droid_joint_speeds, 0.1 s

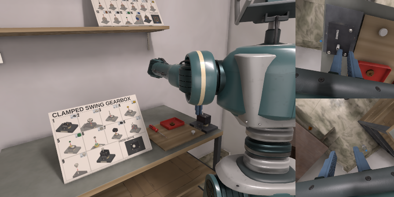R joints 114 54 -122 120 -83 73 -120, 390 -228 180, -1 0 -100, -2 100 0, 40. L joints 91 26 -110 89 -89 71 -85, 485 104 97, 1 0 -100, -53 85 0, 13. Torso joints 488. Base. Camera -549 346 530, 95 6 -30, 5 -100 -6

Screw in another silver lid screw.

[-0.01, 0.00, -0.01, 0.00, -0.02, -0.02, 0.00, 0.64, 0.00, 0.01, -0.02, 0.01, 0.00, -0.05, 2.12, 0.88, 0.007, 0.000, 0.000, 0.00]
